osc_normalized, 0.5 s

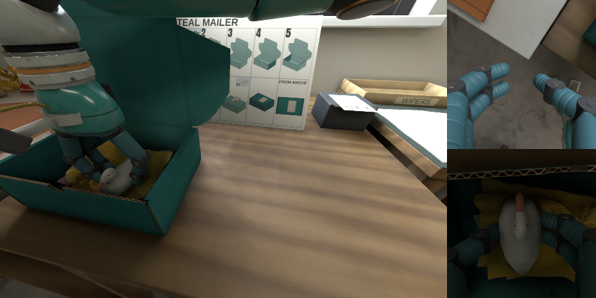R 398 111 47, -1 0 -100, 39 92 -1, 40, tips 0 -30 145, 12 26 146, -12 28 146. L 333 381 135, 16 8 -98, 10 -99 -6, 26, tips 0 22 146, 12 -21 147, -12 -21 147. Base. Head -12 38. Camera 189 -18 239, 77 -16 -61, -21 -98 0

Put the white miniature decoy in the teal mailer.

[0.000, 0.000, 0.000, 0.000, 0.000, 0.000, 0.23, 0.000, -0.171, 0.043, 0.000, 0.153, 0.028, 0.000, 0.152, 0.032, 0.000, 0.000, 0.000, 0.000, 0.000, 0.000, 0.59, 0.000, 0.000, 0.000, 0.000, 0.000, 0.000, 0.000, 0.000, 0.000, 0.000, 0.000, 0.000, 0.000, 0.000]
